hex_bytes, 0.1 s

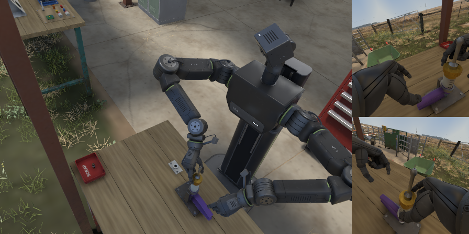R 175 953 562, 38 87 -32, -64 0 -77, 33, tips 13 10 104, 13 74 105, 6 37 58, -8 34 50, -19 35 45. L 238 947 450, -25 88 39, 84 0 54, 30, tips 12 -10 105, 13 -69 105, 6 -36 62, -8 -34 55, -18 -33 50. Base. Camera 1930, 7 73 68, 100 -9 0

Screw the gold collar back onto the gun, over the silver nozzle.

7ED7B27F7800800800C2F8008008008037F47FF800800800800800800800800800800800800800800800A12800800800800800800800800800800800800800800800800800800
